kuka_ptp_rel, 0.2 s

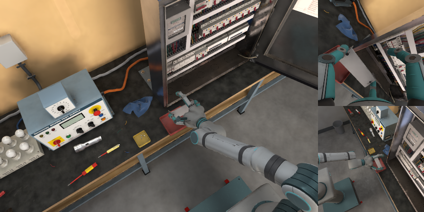R joints -11 -13 49 97 36 -21 32, 682 18 970, 90 -3 -44, 19 -87 45, 142, tips 0 -84 184, 56 32 182, -77 54 182. Camera 231 382 2040, 42 -21 -88, -53 -85 -4

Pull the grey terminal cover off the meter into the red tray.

PTP_REL {A1 -0.86, A2 7.63, A3 -4.95, A4 -0.73, A5 9.36, A6 2.82, A7 -8.20}
GRIP(127.3)
